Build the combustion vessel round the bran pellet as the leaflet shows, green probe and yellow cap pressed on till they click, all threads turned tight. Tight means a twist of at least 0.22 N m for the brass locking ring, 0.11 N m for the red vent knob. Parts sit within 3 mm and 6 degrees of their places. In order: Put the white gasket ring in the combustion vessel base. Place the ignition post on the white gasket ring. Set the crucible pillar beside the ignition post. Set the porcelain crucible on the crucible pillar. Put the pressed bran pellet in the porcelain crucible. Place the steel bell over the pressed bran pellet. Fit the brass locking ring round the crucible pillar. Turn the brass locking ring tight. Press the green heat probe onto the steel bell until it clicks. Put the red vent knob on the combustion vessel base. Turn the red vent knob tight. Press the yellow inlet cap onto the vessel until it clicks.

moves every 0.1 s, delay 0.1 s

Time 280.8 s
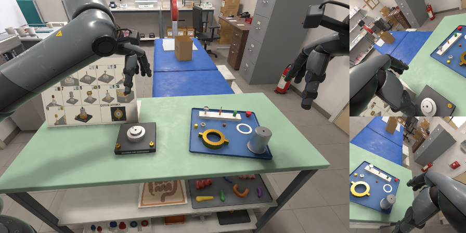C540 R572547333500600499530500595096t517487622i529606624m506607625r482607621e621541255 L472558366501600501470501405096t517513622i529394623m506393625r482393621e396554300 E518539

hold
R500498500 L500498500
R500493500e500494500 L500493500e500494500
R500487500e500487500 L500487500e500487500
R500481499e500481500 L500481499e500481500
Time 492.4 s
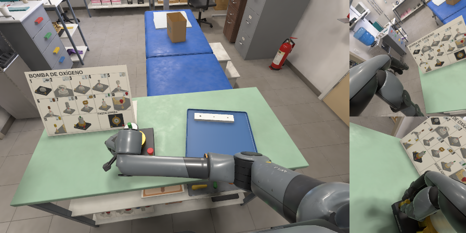C551 R444655327498600496426501567003t517536623i524558624m506554624r486543556e552606292 L386554293500600500543500410096t517513622i529394623m506393625r482393621e379567205 E492550

Rt500499500i500501500m500502500
Rt500499499i500502499m500503499
Rt500499499i500502499m500503499
R501500499500500499500t500493500i501509500m500511500r500499504
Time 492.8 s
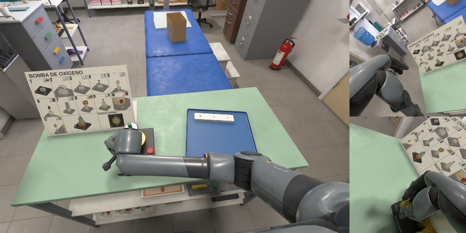C550 R443654327497600496426500567009t517533624i525560625m506556625r486543556e551606293 L386554293500600500543500410096t517513622i529394623m506393625r482393621e379567205 E492550

Rt500491500m500512501r500499505
Rt500494500i500505500m500508500r500499505
Rt500498500r500499505
R500500500t500501500i500499500r500499505
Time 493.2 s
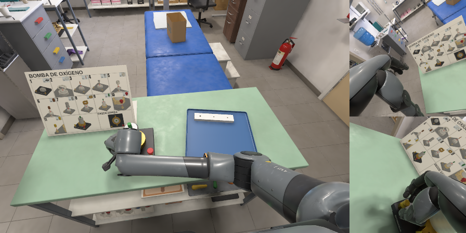C550 R444654327498600497426501567027t517525623i525568624m506568625r487542561e551606293 L386554293500600500543500410096t517513622i529394623m506393625r482393621e379567205 E492550

Rr500499504
hold
hold
R500488500
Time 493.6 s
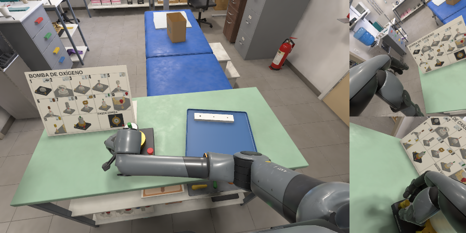C550 R444654327498600496426501567025t517526623i525567624m506568624r487540566e551606293 L386554293500600500543500410096t517513622i529394623m506393625r482393621e379567205 E492550

R500475500t500496500i500504500m500503500
R500462500t500491500i501509500m500509500
R501454500t500486500i501514500m500514500e500489513
R502448500t500486500i501514500m500514500e499486515
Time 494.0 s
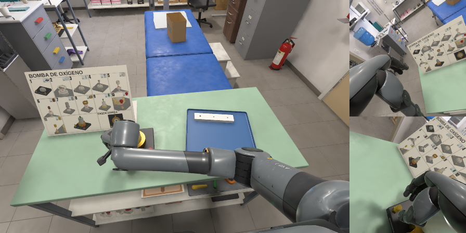C550 R443642327498600497426501567037t517520623i526574624m506573624r487540566e551605295 L386554293500600500543500410096t517513622i529394623m506393625r482393621e379567205 E492550

R505447501e500486514
R517452505500498500500e509488512
R531460509500497499500e522490510
R543475513501495499500e535493505
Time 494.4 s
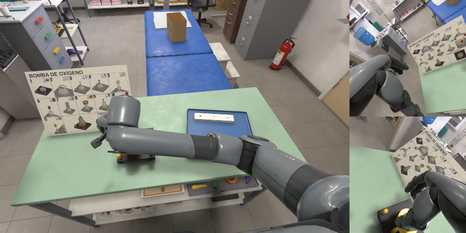C550 R449620328498600497425500566060t517509623i527585624m506585624r487540566e554599301 L386554293500600500543500410096t517513622i529394623m506393625r482393621e379567205 E492550

R550490516501493499500
R554499516501493499500
R554502516501493499500
R553503516501493499500
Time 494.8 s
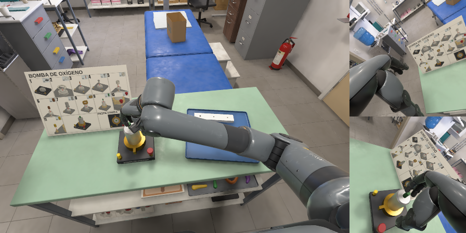C551 R470616335499600499419500558060t517509623i527585624m506585624r487540566e571597300 L386554293500600500543500410096t517513622i529394623m506393625r482393621e378567205 E492550

R550503515500493499500
R544504513500495499500
R535506511500496499500
R522509507
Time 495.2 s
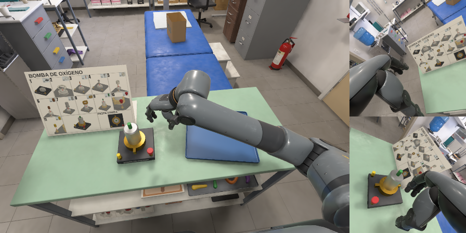C550 R491617341500600500414500551060t517509623i527585624m506585624r487540566e589593294 L386554293500600500543500410096t517513622i529394623m506393625r482393621e378567205 E492550

R510510503
R503507501500500500500
hold
hold
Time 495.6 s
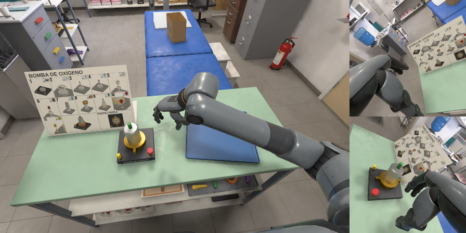C550 R495621343500600500413500549060t517509623i527585624m506585624r487540566e594593291 L386554293500600500543500410096t517513622i529394623m506393625r482393621e379567205 E492550

hold
hold
hold
hold
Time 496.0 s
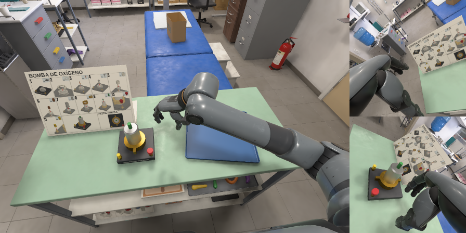C550 R495621343500600500413500549060t517509623i527585624m506585624r487540566e594593291 L386554293500600500543500410096t517513622i529394623m506393625r482393621e378567205 E492550

hold
hold
R500500500
